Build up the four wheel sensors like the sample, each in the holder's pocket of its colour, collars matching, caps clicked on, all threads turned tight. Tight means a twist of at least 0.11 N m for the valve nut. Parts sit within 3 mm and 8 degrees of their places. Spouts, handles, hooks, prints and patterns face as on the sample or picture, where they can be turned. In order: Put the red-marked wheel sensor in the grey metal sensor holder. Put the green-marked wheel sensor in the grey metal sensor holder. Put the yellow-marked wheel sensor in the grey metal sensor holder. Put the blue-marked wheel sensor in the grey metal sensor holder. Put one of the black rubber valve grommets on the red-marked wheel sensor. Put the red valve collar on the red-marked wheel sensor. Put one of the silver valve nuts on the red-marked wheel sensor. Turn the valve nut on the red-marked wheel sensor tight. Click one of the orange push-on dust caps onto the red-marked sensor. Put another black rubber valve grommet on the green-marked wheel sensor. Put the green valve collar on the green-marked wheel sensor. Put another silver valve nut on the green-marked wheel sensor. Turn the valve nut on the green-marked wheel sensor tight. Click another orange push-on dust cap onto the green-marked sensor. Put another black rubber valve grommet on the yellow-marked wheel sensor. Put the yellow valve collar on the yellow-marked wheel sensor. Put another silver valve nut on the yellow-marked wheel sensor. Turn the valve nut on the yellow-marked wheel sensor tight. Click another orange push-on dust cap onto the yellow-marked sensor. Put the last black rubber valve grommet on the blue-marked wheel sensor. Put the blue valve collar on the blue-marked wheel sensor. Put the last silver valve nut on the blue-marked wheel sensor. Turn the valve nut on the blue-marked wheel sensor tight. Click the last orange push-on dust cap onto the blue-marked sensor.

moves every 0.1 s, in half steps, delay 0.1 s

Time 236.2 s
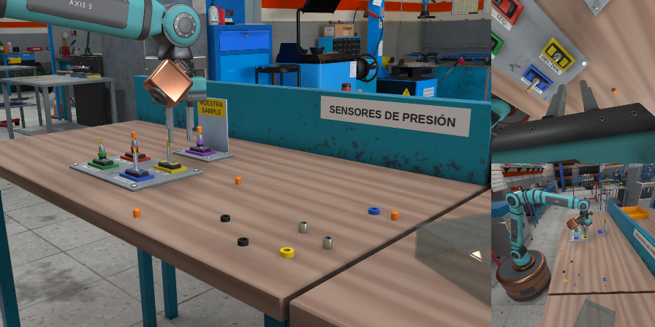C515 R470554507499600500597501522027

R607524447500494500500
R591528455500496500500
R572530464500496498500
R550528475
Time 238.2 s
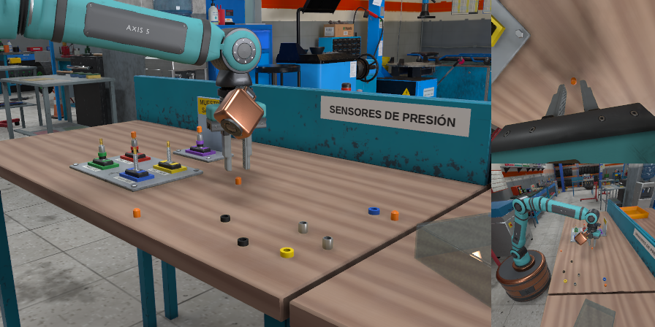C515 R497566494500600500596500528027

R498504498
R498510498
R500522498
R500528500
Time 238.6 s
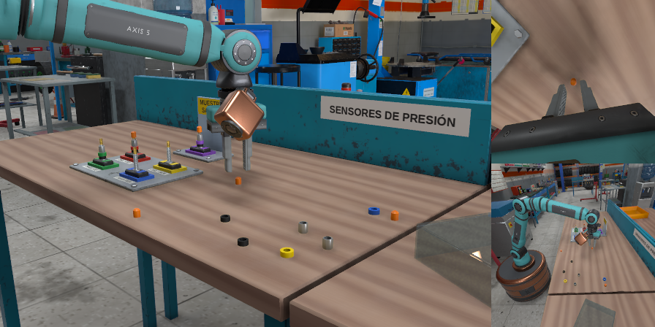C515 R497567494500600500596500528027

R500528500
R498520500
R498510498
hold
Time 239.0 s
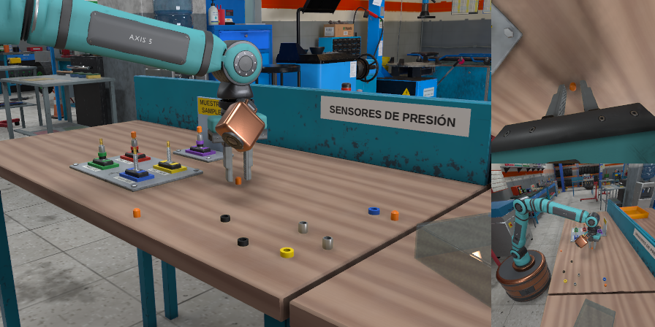C515 R497572495500600500596500528027

hold
hold
R500496498500498500473
hold
hold
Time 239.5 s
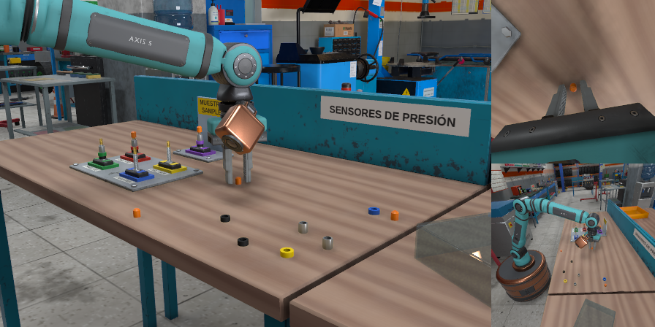C515 R497573494500600500596500528025

R498498500
R498492500
R496480501
R485458505
